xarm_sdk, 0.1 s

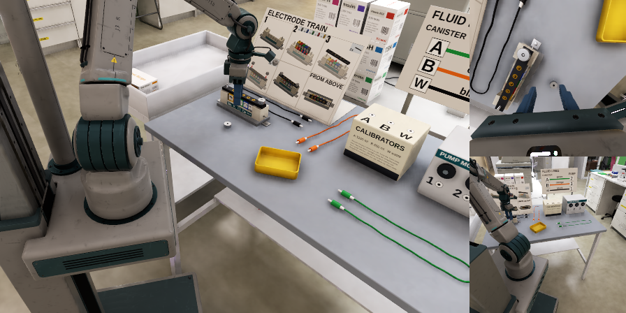R 417 311 106, 0 0 -100, -36 -93 0, 46. Base. Camera 163 -617 637, 20 75 -62, 97 -23 4
arm.set_servo_cartesian([416.6, 310.7, 106.5, -179.9, 0.0, -21.0])
arm.set_gripper_position(359)
base.move(0.0, 0.0, 0.0)

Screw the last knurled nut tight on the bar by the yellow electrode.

arm.set_servo_cartesian([398.6, 307.5, 105.3, -179.9, 0.0, 5.5])
